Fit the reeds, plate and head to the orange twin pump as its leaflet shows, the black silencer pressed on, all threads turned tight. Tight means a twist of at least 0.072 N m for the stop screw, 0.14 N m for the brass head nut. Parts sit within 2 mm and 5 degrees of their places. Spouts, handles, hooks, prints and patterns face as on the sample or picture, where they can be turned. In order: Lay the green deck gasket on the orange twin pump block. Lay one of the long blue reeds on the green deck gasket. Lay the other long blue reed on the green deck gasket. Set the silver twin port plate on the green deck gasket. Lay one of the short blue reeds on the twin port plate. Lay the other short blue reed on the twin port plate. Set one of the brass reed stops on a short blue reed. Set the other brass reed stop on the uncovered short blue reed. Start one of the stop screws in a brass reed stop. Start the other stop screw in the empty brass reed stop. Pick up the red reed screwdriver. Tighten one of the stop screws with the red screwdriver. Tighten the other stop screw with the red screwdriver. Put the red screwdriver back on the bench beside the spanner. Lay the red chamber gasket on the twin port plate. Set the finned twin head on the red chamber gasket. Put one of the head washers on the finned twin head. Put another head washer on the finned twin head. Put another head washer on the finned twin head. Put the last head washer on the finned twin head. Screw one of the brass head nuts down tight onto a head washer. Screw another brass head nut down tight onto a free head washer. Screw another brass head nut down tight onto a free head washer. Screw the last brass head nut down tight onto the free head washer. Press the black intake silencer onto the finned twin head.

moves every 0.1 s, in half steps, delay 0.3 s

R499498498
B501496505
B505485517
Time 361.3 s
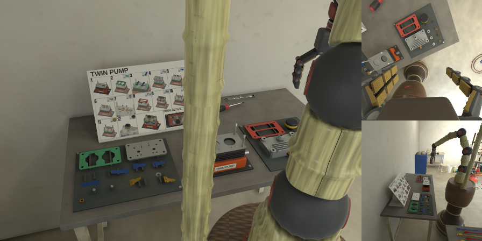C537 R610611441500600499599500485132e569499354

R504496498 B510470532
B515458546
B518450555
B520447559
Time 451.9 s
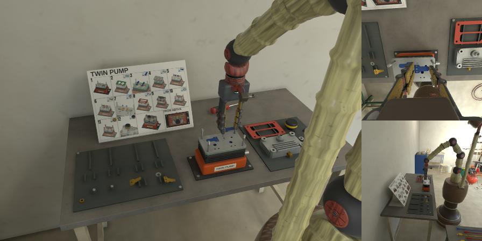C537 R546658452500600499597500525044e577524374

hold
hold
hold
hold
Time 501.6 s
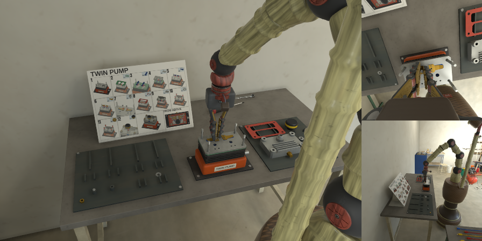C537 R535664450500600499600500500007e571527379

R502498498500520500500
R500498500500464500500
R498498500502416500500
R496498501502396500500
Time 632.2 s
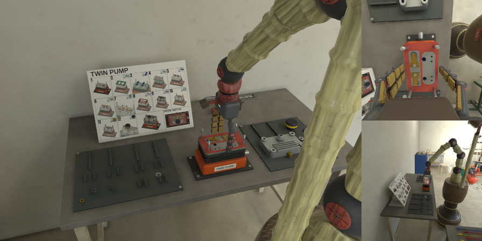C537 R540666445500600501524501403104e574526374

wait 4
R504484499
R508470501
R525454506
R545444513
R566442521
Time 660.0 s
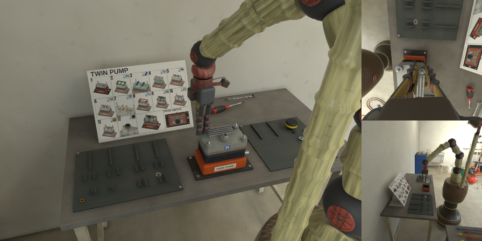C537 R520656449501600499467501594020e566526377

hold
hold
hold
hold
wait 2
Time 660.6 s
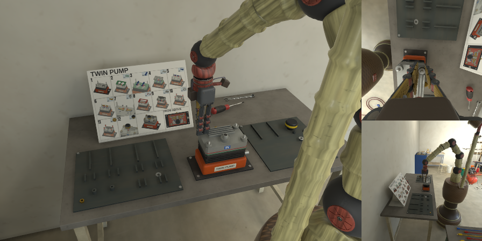C537 R520656449501600499466501594020e566526377

hold
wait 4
R502484500
R508470501502502502500
R532458507502506502500
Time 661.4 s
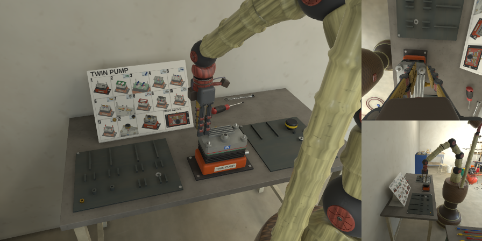C537 R520656449501600499466501594031e566526377

R559456512500512500497
R583472521498518500500
R597492524500522500500
R604504527500522498500
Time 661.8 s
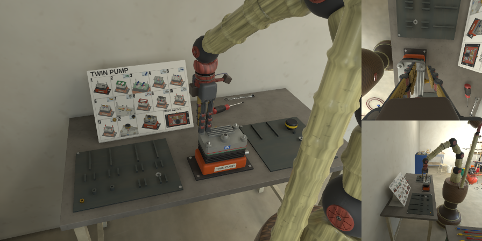C537 R521653450500600500467500594031e569524374

R604504527500522498500
R604510525500524498500
R604514525502524498500
R602520526502524498500
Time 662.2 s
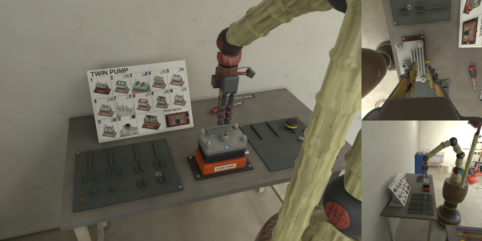C537 R542648455500600499482500598028e577523374

R602524526502522500500
R600532526502522500500
R600536526502524498500
R597538524500524498500
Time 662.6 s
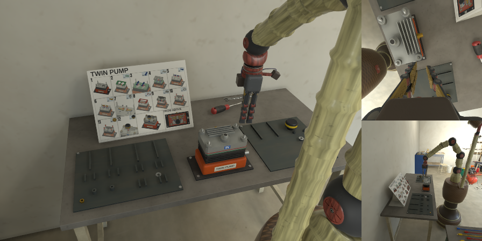C537 R564652461500600499500501600028e583523377

R595540525500522498500
R595542525502522498500
R595542525502522498500
R595540525502522498500
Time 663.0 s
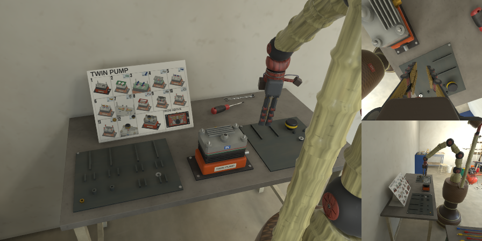C537 R585660467499600499517501599028e590527384

R596540527502524498500
R596542527502524498500
R593542525500522498500
R578542519500518498500
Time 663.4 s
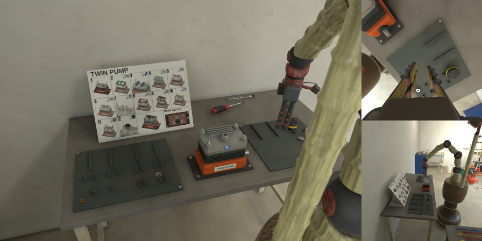C537 R603668472499600499531501595028e598532393

R559542514502514498500
R532536507502508498500
R511528502
R500514500
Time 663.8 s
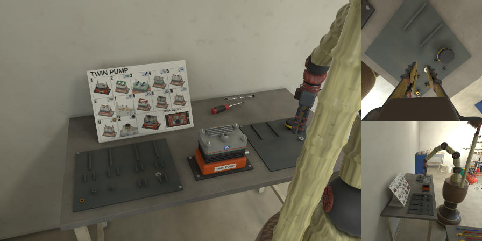C537 R625679478499600499548502588028e607540402

hold
R498496498502500500500
hold
R500498498
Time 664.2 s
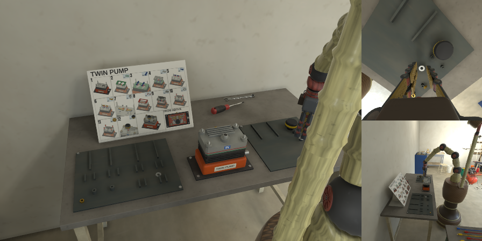C537 R630685479499600499551501586028e610544405

R498506498
R498514498
R498516498
R498514498
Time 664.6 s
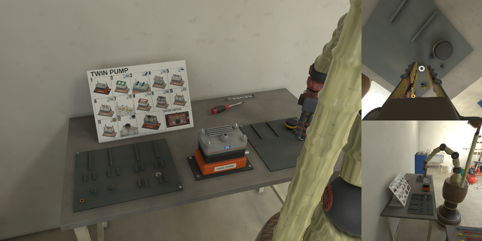C537 R630685479499600500551501586028e610544405

R497508496
hold
hold
R500494498500502500488
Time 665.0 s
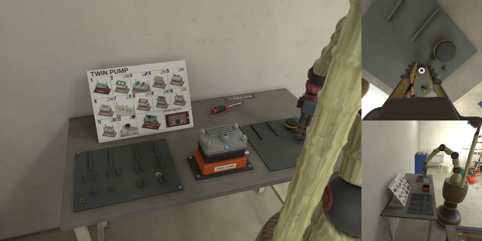C537 R629689479499600500551501586028e610546407

hold
hold
hold
hold
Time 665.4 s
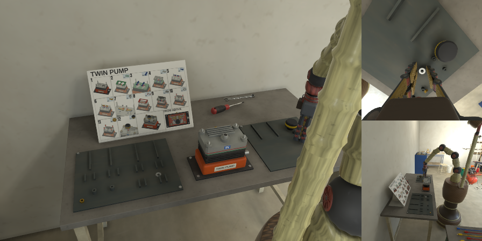C537 R629690479499600500551501586028e610546407

hold
hold
hold
R498496498500500500494
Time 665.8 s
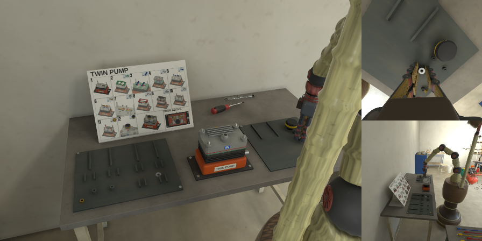C537 R629690479499600499552501586020e610546407

hold
hold
hold
hold
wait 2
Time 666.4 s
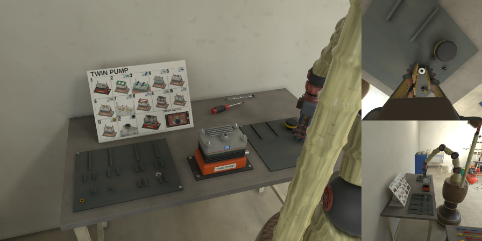C537 R629689479499600499552501586020e610546407

hold
R495496497
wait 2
R495484497
R491468493500498500500
R473450484500494500500
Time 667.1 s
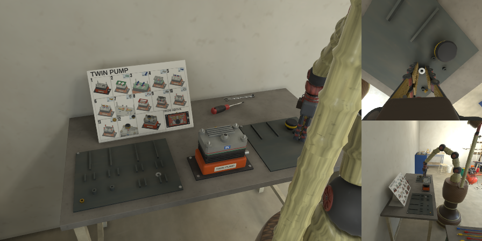C537 R629690479500600500552501586020e610546407

R451442472500488500500
R429444461500484500500
R417450453500482500500
R413452452498480500500
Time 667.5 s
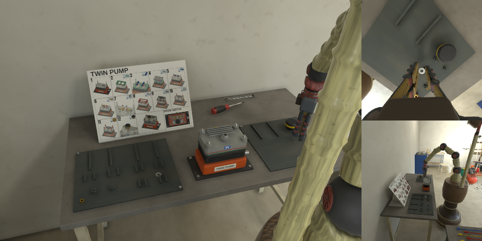C537 R625682477500600500549500587020e608542403

R411450452498478500500
R411452452498478502500
R413452452498480502500
R413452452498480502500
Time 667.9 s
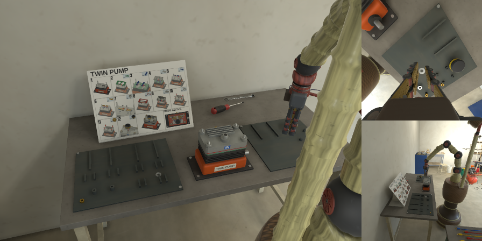C537 R608672468501600500536500593020e599532392

R413452452498480502500
R413452452498480502500
R413452452498480500500
R413452452498478500500
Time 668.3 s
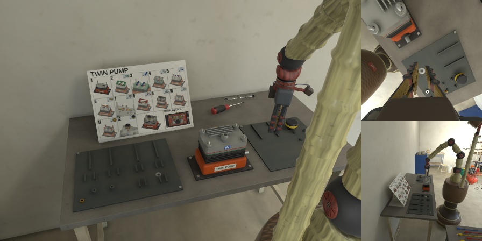C537 R591663459501600500523500597020e591525379

R415456453498478502500
R419466455498480502500
R426482460498484502500
R451502472498490502500
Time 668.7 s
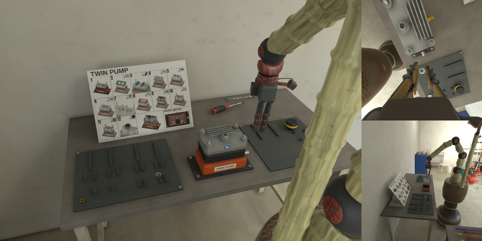C537 R572653448502600500508500600020e586520366

R480516487
R497514496500498502500
hold
hold
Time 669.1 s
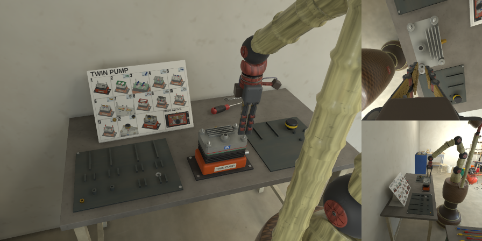C537 R556650440501600500496500600020e584519360

hold
hold
hold
R504498499
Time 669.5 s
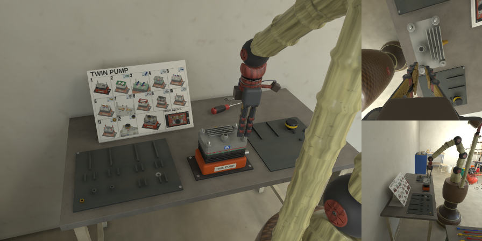C537 R556651440501600500496500600020e584519361

R506498499
hold
hold
hold
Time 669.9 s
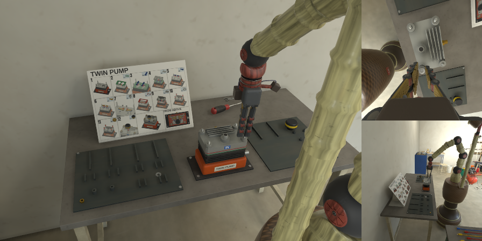C537 R556651440501600500496500600020e584519361

R502498500
R504502499
R506506497
R504506497
R502506498
R502506500
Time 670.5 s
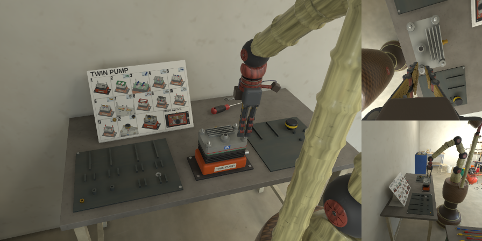C537 R556652440501600500496500600020e583519361

R504506499
R504506499
R502506498
R502506498
